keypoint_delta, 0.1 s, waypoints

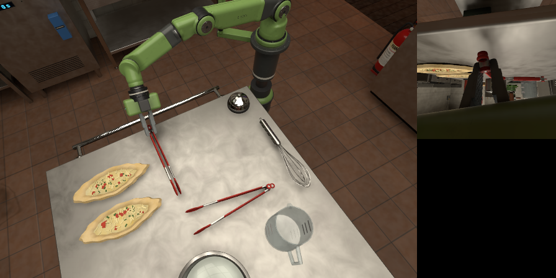R -238 701 413, 18 74 -65, 87 19 45, 15. Camera 1628, -5 87 49, 100 6 0

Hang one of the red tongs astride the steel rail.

R508416498504516520474513509
